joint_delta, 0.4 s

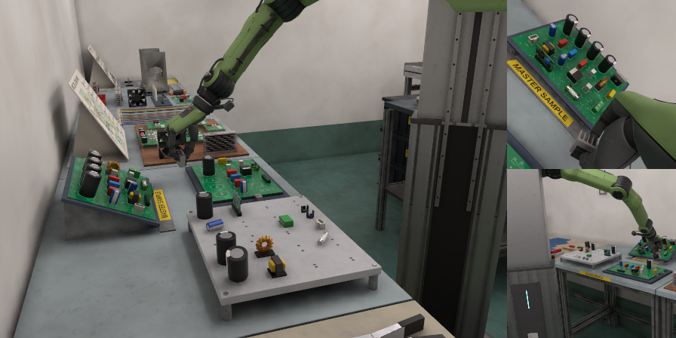R joints -43 64 61 -5 88, 194 -704 41, -3 -15 -99, 77 -63 7, 5, tips 16 33 124, 16 62 125, 7 45 63, -10 43 56. Torso joints 853. Base. Camera 1205 -19 414, -86 -40 -33, -41 91 -2

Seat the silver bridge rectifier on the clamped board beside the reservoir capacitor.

R496483405597572495t502519493i503481493m500500500r500500500
